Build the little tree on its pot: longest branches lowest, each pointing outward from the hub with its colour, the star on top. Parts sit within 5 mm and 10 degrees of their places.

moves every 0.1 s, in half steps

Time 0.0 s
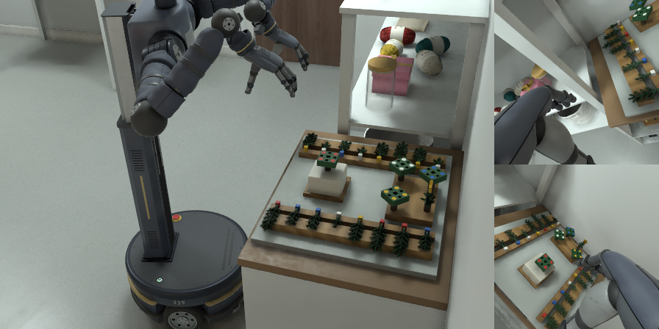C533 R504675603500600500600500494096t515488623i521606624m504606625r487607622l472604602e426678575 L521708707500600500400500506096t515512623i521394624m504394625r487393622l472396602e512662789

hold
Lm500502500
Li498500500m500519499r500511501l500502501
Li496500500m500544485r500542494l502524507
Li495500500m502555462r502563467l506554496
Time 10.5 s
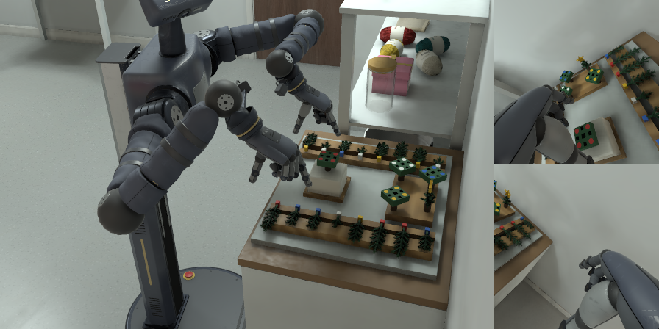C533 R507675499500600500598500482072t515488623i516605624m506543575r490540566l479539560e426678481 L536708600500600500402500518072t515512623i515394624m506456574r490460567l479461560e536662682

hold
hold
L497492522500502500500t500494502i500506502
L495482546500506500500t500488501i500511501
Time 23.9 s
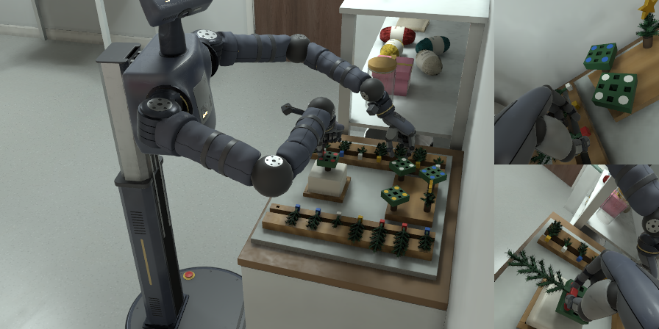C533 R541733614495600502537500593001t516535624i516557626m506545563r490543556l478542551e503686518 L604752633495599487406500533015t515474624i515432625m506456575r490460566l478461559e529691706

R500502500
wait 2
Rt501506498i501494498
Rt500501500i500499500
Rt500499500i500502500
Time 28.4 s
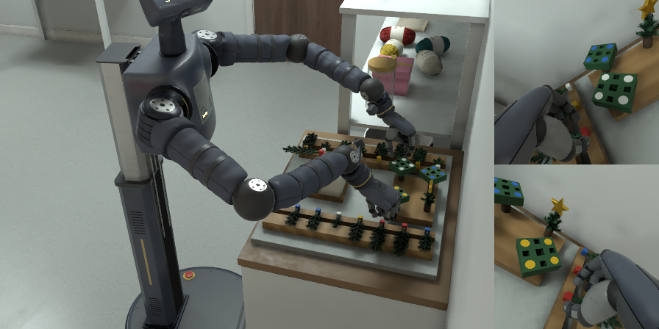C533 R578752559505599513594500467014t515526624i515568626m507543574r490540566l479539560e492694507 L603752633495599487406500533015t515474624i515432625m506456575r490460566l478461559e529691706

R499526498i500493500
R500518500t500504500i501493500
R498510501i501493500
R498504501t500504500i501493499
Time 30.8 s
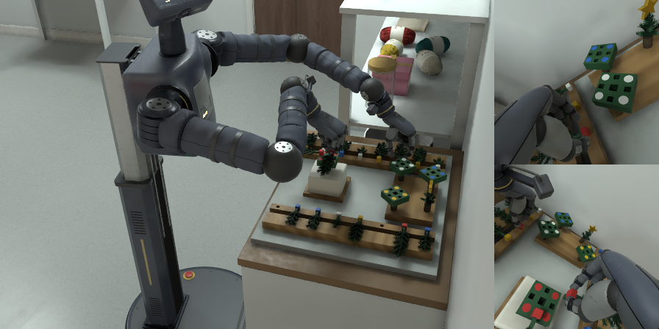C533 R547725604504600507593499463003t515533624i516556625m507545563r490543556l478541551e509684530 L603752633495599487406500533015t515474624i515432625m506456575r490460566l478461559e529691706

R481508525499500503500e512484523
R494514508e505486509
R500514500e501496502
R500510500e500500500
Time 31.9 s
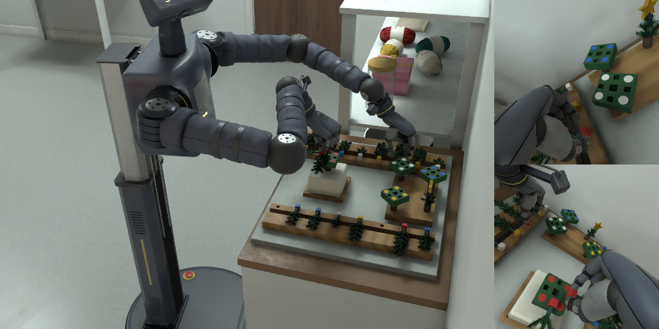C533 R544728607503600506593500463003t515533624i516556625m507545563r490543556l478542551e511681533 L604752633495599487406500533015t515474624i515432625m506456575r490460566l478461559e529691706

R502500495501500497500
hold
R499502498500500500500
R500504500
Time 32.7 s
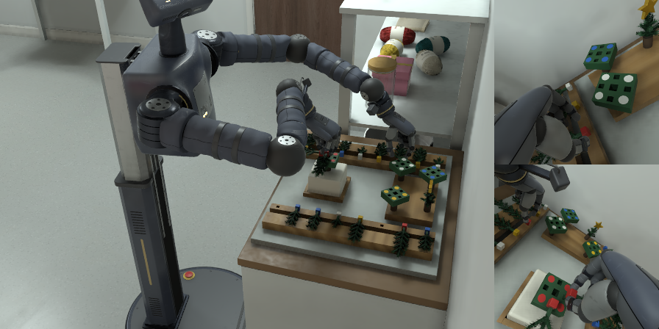C533 R545729607503600507593499463003t515533624i516556625m507545563r490543556l478542551e511682532 L604752633495599487406500533015t515474624i515432625m506456575r490460566l478461559e529691706

R500508500t502512496
R500510500
R499512498
R499512498
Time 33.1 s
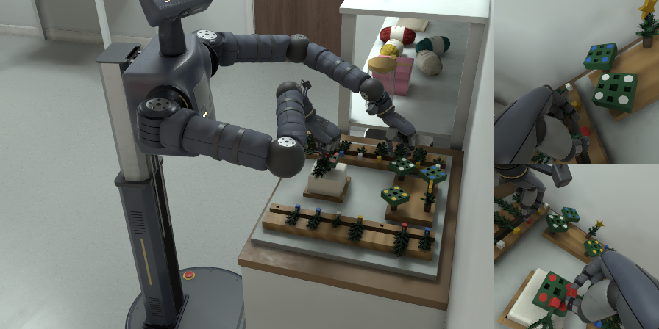C533 R545731606503600507593499463003t516533624i516556626m507545563r490543556l478542551e511684532 L603752633495599487406500533015t515474624i515432625m506456575r490460566l478461559e529691706

R498510501
R500506500
hold
R500500500
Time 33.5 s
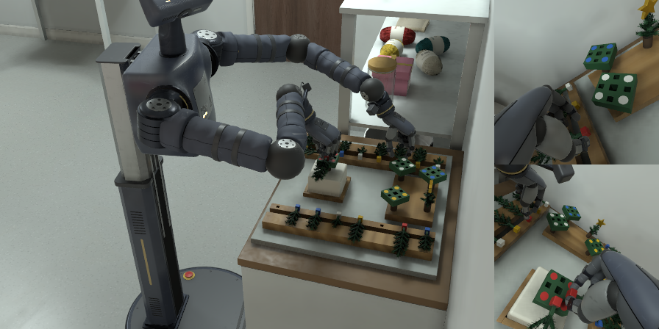C533 R545733606503600507593499463003t516533624i516556626m507545563r490543556l478542551e510684532 L604752633495599487406500533015t515474624i515432625m506456575r490460566l478461559e529691706

hold
Rt501508498i501492497 L500502500t500495500i500503500
Rt500503499i500497499 L500512500i500504500
Rt500499500i500501500 L500524500t500495500i500504500
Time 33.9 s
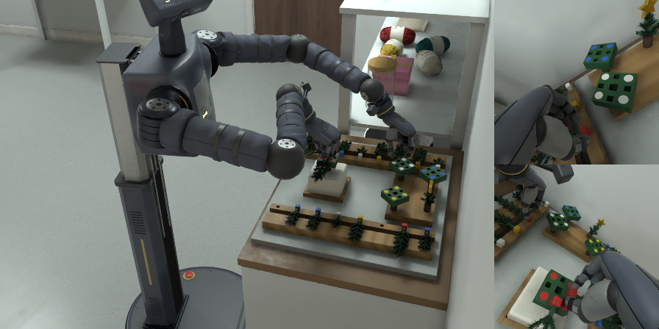C533 R545733606503600507593499463003t515533624i516556626m507545563r490543556l478542551e510685532 L604753633495599487406500533011t515471625i515434625m506456575r490460566l478461559e529691706

Rt500498500i500502500 L501524502t500495500i500504500
Rt500497500i500503500 L500518500t500495500i500504500
R500498500t500496500i499504500 Lt500495500i500505500
R500494500t500492500i499510500m500498503r500498504l501499504 L498504501t500495500i500505500
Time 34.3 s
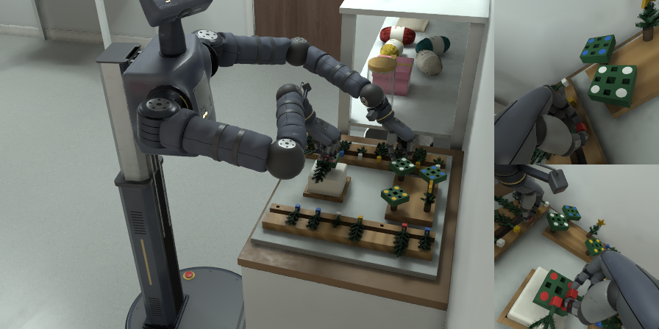C533 R545733606503600507593499463008t515529624i516559626m507545563r490543556l478542551e510684532 L604757633495599487406500533003t515466625i516439625m506456575r490460566l478461559e529693705

R499480498t500495500m500499504r500499504l500499503 L500500500t500500499i501505500
R504468494t500498500m499499507r500498507l501498506 Lt500497499i500503499
R523466475m500500504r500499504l500500503 Lt500492497i501507497m500500498r500500498l501500499
R545472453502500499500m500500502r500500504l500500503e483476457 Lt501487496i501509496m500500497r500500497l501500497
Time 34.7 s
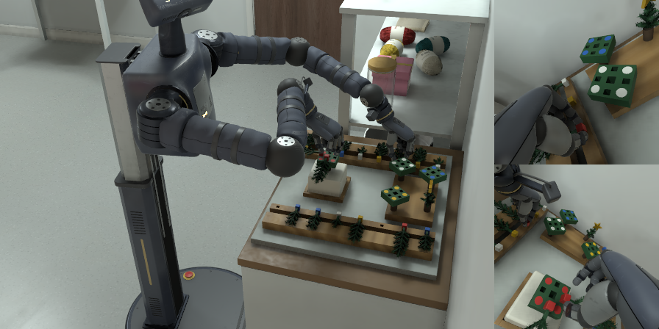C533 R547727605504600507593499463016t515525624i515568626m506544569r490541562l478540557e510682530 L604757633495599487406500533002t515466624i516441625m506456574r490460566l479461559e529693705

R563490430504498499500m500500502r500500502l500500502e472486442 Lt501487496i501510496
R575506415r500500502e467496440 L500496500m500500497r500500497l501500497
R579520410504498499500m500500502r500500502 L500480500m500500497r500500497l501499497
R579532410m500500502r500500502l501500501 L496460499m500500497
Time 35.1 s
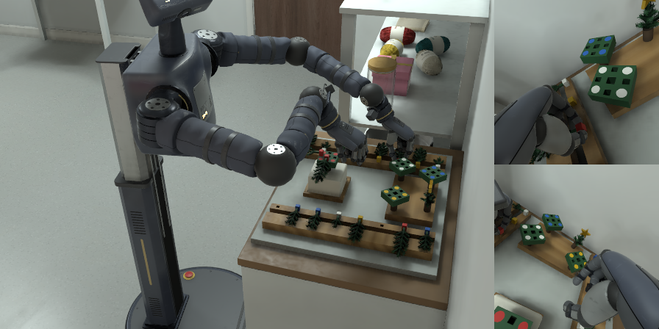C533 R562728588504600509594500465016t515525624i515568626m507543571r490541565l478540559e504680518 L603755633495599487406500533001t515464624i516441625m506456571r490460562l479461555e529693706

R575540411504498499500m500500502r500499501 L479438494i502510497m500500497r500500497l500500498
R574546413m500500502 L456430488m500500497l500500498
R572550414503498497500m500500502e483516481 L430430480502500499500m500500497r499500497
R571554417l500499500 L409436474504498499500e491468529
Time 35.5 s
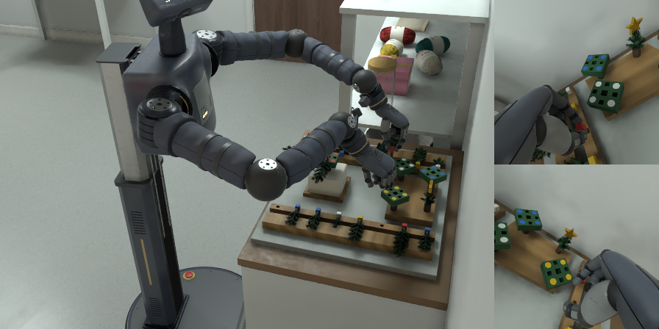C533 R578737570504599511594500466016t515525624i515568626m507543573r490540566l479540559e499685512 L595742630496599487406500533001t515464624i516441625m506456567r490460559l479460553e528687711

R567556422 L397444470504498499500t502489497m500500497r500499498l500499499e493472522
R559558431502500499500 L392450469504498501500e496474514
R543552452 L390458470504498501500e500480506
R524542473501500497500 L390462468504498501500i501511496m500499498r500499499l500499499e505480496
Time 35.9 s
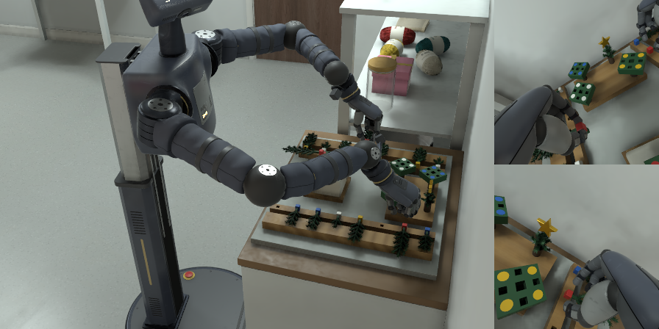C533 R590749555504599512594501466016t515525624i515568626m507543574r490540566l478539559e498689512 L573731624497599490405501531001t515464624i516441625m506456564r490459557l479459552e527682714

R510524492 L390466468504498501500
L394470468
R499500503 L413482475504500501500r499499499
L439496481
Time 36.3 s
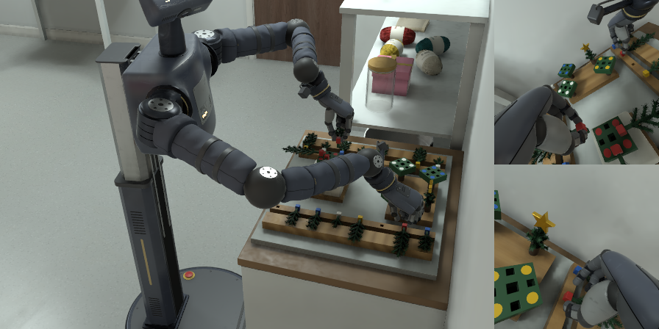C533 R592751554505599513594500466016t515525624i515568626m507543574r490540566l478539559e498691513 L552725618498600492405501530001t515464624i516441625m506455563r490458556l478459551e529680710

L469510489
L488518496
L498516501
L500508500500500500500
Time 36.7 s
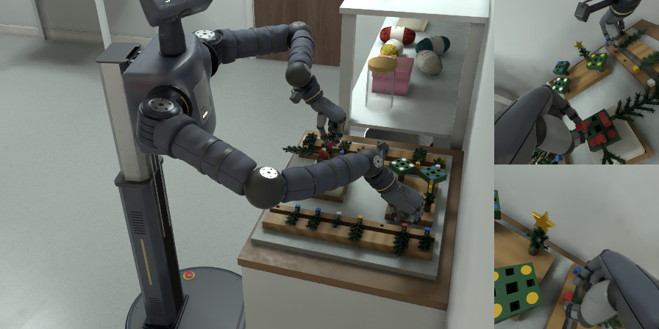C533 R592752554505599513594500466016t515525624i515568626m507543574r490540566l478539559e498691513 L548727616498600493405500530001t515464624i516441625m506455563r490458556l478459551e530681709

hold
hold
L500500500
hold
hold
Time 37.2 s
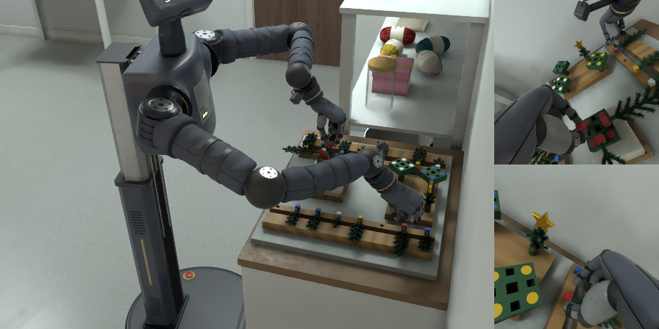C533 R592752554505599513594500466016t515525624i515568626m507543574r490540566l478539559e498690513 L548728616498600493405500530001t515464624i516441625m506455563r490458556l478459551e530681709

L499500503498502501500
L498500505498506501500
hold
L498502501
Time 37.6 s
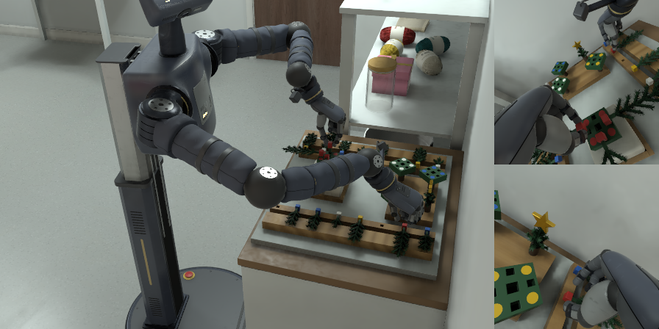C533 R592751554505599513594500466016t515525624i515568626m507543574r490540566l478539559e498690513 L547728617497600492406500533001t515464624i516441625m506455563r490458556l478459551e529682710

L500506500
L500506500
L500506500
L498506501
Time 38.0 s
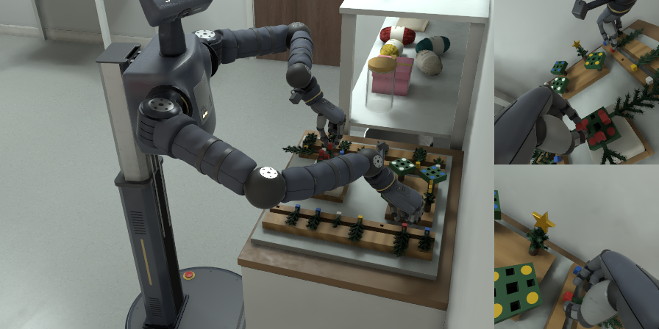C533 R592752554505599513594500466016t515525624i515568626m507543574r490540566l478539559e498690513 L547729617497600493406500533001t515464624i516441625m506455563r490458556l478459551e529682710

L498508501
L500508500
L500510500
L500510500
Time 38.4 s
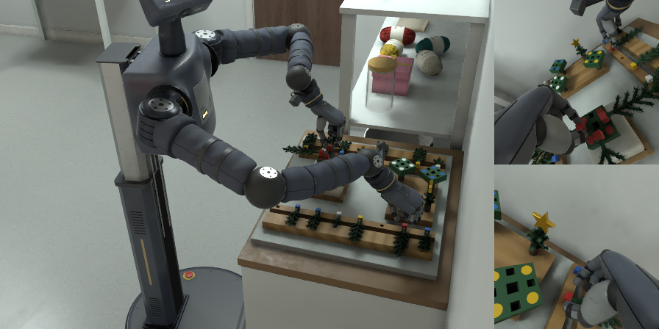C533 R592752554505599513594500466016t515525624i515568626m507543574r490540566l478539559e498690513 L547731617497600493406500533001t515464624i516441625m506455563r490458556l478459551e529683710

L500512500
L500510500
L500506500
hold
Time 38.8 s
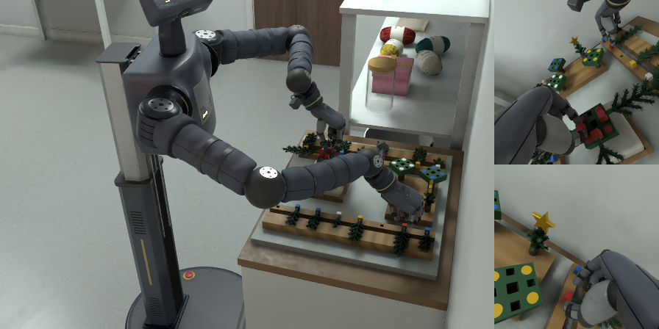C533 R592752554505599513594500466016t515525624i515568626m507543574r490540566l478539559e498690513 L547733617497600492406500533001t515464624i516441625m506455563r490458556l478459551e528685710

hold
R499512498t500504501i500494500 Lt501495498i501505498
R499524498 Lt501500500i500501500
R499526498t500504500i500494500 Lt500502500i500499500
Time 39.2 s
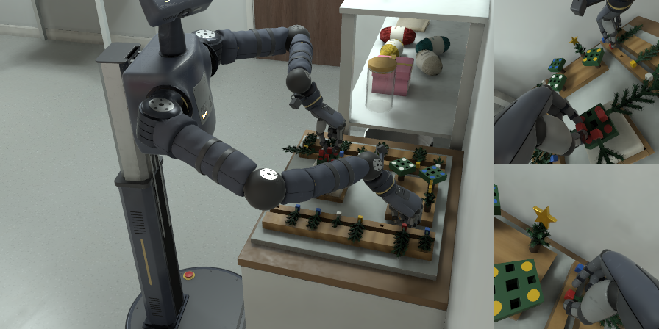C533 R592755554505599513594500466010t515528625i515563626m507543574r490540566l478539559e498692513 L547733617497600492406500533003t516465624i516440625m506455563r490458556l478459551e528685710

R499518498t500506500i501494500 Lt500503500i500497500
R498510501i501494500 Lt500503500i500496500
Rt500505500i501494500 L500496500t500508500i499492500m500500502r500501502l500501501
R500500500t500505500i501494500 L500480500i499494500m500503504r501503503l501503503e503482501
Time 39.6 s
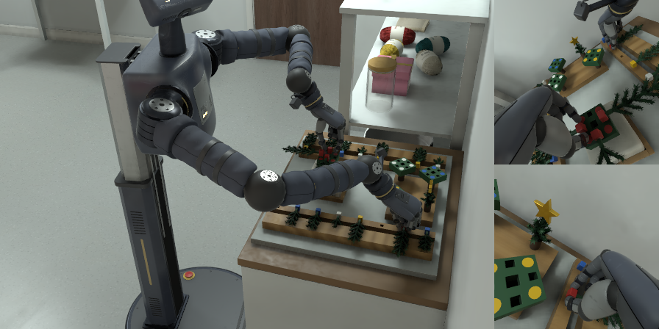C533 R591756554505599513594500466003t515533625i516558626m507543574r490540566l478539559e498693514 L547732617497600493406500533012t515471625i515434625m506455564r490458557l478459551e529684710

Rt500502499i500497499 L507464502m500500505r500501506l500502505
Rt500506498i501493497 L534460505m500502505r500501504
Rt501511496i502489495m500500497r500500497l501501498 L566468509498500501500m500500506r500500503l500500502
Rt501513496i502487495 L596486514496500501500m500500505r500500502l501500502
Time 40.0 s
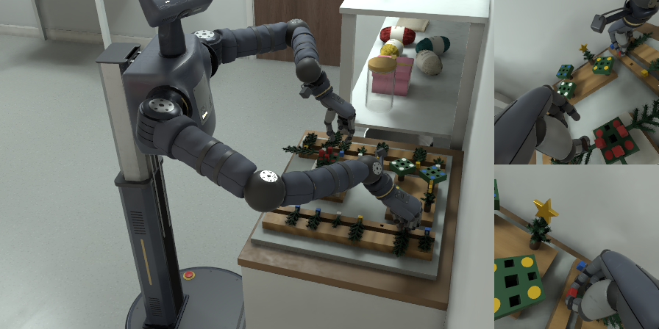C533 R591757554505599513594500466001t515534624i516557625m507543572r490540564l479539558e498693514 L557725618497600492406500533015t515474624i515432625m506457571r490460562l478461556e528680711

R501496502m500500497r500500497l501501497 L614506518496500501500m500499504r500500502e496500508
R501478502m500500497r500500497 L620522518m500500502r500500502e501504497
R497456503500496500500i502488496m500500497l500500498 L620532516497500499500m500500502r500500502l500500502e506514485
R482444515500486500500m500500497r500500497l500500498 L613544516496500501500r500500502e509518478
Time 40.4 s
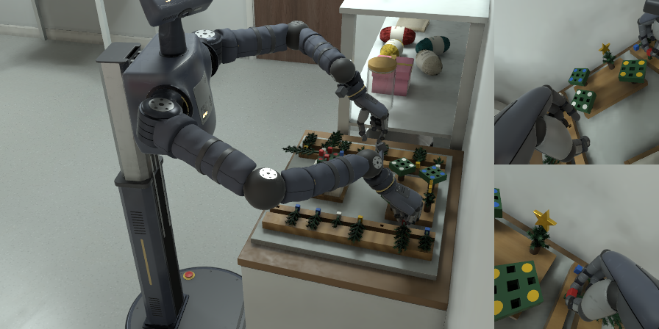C533 R591751554505599513595499468001t515534624i516557625m507544569r490540561l479540555e498691513 L582730622496599490406499533015t515475624i515432625m507457574r490460565l479461558e529681711

R467442532500472500500 L613550516r500500502l500500502
R454446550498456501500m500500497r500501497l500501498 L611554517497500499500
R447448560498446501500 L611556515
R443454568498442501500m500500497r500501498l500501498 L604560513497500499500
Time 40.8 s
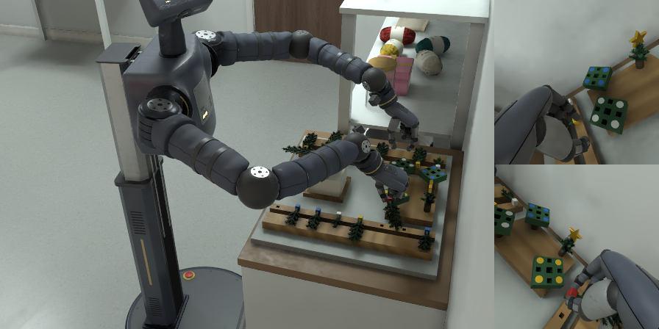C533 R581739565501599512600499501001t515534624i516557626m507544566r490541558l478541553e494686507 L606741626495599488406499533015t515475624i515432625m507457574r490460566l478461560e532686702

R444458572498442501500 L591560511
R445464576498442501500e501476497 L564554508497500499500
R449466579498442501500m500501498r500501499l500501499 L535544505
R449468581498440501500 L513526502
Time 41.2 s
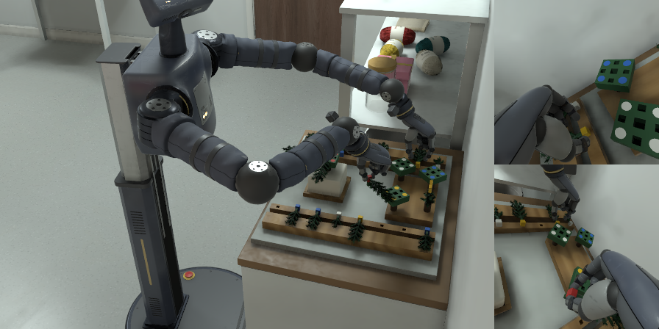C533 R569732581496599509591500542002t515534624i516557626m507544563r490541557l478542552e494682506 L617751628495599487406500533015t515475624i515432625m507457574r490460566l478461560e534692691

R450470583497440499500
R452472582497440499500r499501499
R453476579499440498500
R453480579499442498500
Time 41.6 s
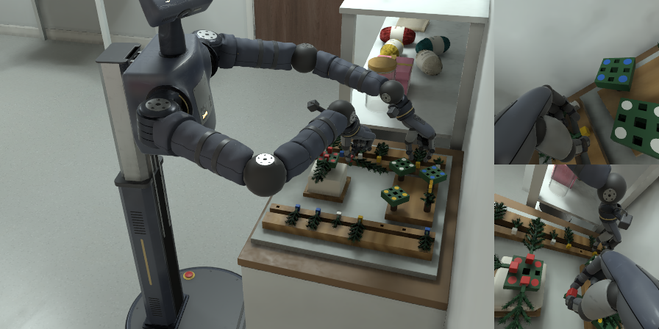C533 R559726598494600506564499577002t515534624i516557626m507545563r490542556l478542551e499681511 L617752628495599487406500533015t515475624i515432625m507457574r490460566l478461560e534693691

R452486577499444498500
R461492564500452500500
R469502546500464500500e521502531
R483510525500482500500
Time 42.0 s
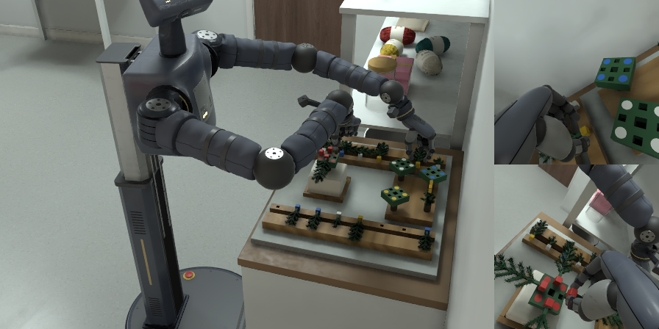C533 R551725610494600503537500593002t515534624i516557626m507545563r489542556l478542551e504682519 L617752628495599487406500533015t515475624i515432625m507457574r490460566l478461560e534693691

R494516506500494500500
R499514498
R499510498
R500504500
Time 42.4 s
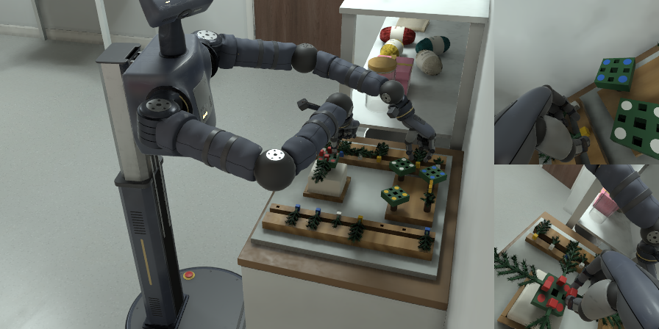C533 R551728610493600503536500593002t515534624i516557626m507545563r489542556l478542551e504683519 L618752628495599487406500533015t515475624i515432625m507457574r490460566l478461560e534693691

hold
hold
L500500500
R500500500501500502500
R500500500501498504500
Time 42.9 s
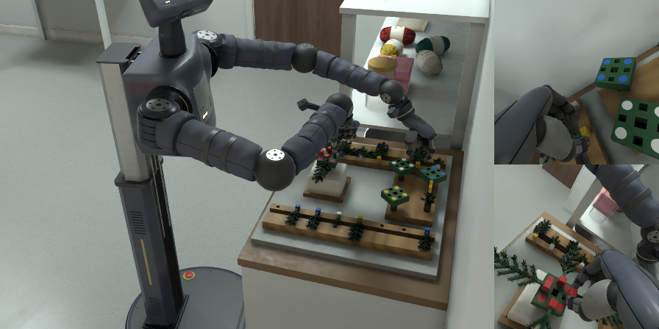C533 R551728610493600503536500593002t515534624i516557626m507545563r489542556l478542551e504683519 L618752628495599487406500533015t515475624i515432625m507457574r490460566l478461560e534693691

R500502500
R499506498
R499508498
R500510500
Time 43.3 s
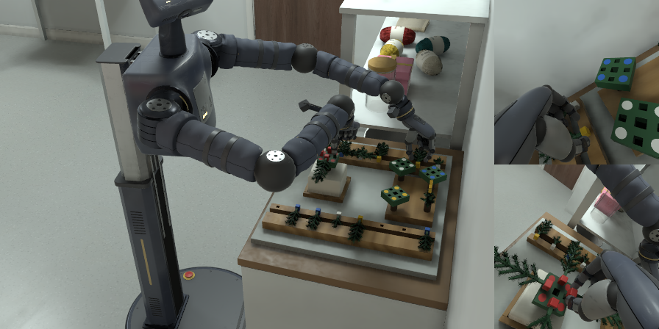C533 R551729610492600504536500593002t515534624i516557626m507545563r489542556l478542551e504684519 L618752628495599487406500533015t515475624i515432625m507457574r490460566l478461560e534693691

R500510500
R500510500
R500510500
R500512500
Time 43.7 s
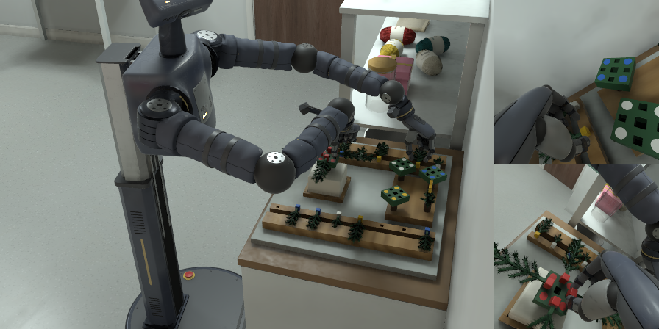C533 R551731610492600504536500593002t515534624i516557626m507545563r489542556l478542551e504685520 L618752628495599487406500533015t515475624i515432625m507457574r490460566l478461560e534693691

R498512501
R498508501
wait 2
R500502500t501506498i501494498
Rt501500500i500499500
Rt500498500i500502500
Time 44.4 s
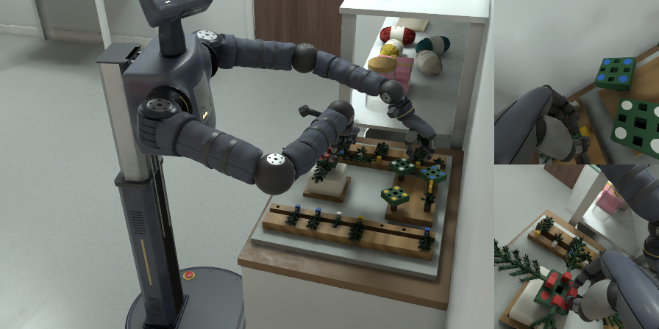C533 R551733610492600504536500593003t515533624i516557626m507545563r489542556l478542551e504686520 L618752628495599487406500533015t515475624i515432625m507457574r490460566l478461560e534693691

Rt500497500i500503500
Rt500496500i500504500
Rt500493500i499509500m500500502r500499502l500499501
Rt500486500i499516500m500497504r501497503l501497503
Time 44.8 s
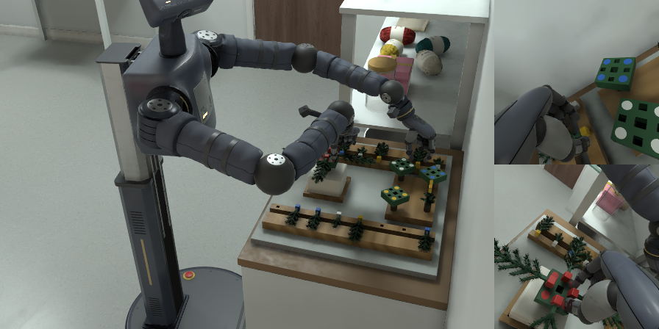C533 R551733610492600504536500593010t515529624i516562626m507545563r490542556l478542551e504686520 L618752628495599487406500533015t515475624i515432625m507457574r490460566l478461560e534693691

Rt500479500i499522500m500499507r500499506l500499503
Rt500477500i500524500m499500506r500499504l501499505
Rt500484500m499500506r500500503l501499504
R500500500m500500505r500500502l501499504
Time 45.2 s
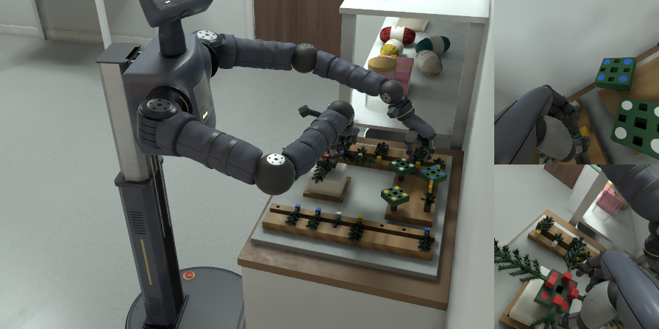C533 R551733610492600504536500593047t515505625i515589626m506543571r490540562l478540557e504686520 L618752628495599487406500533015t515475624i515432625m507457574r490460566l478461560e534693691

Rr500500502
Rr500500502l500500502
Rr500500502
Rr500500502
R498498501
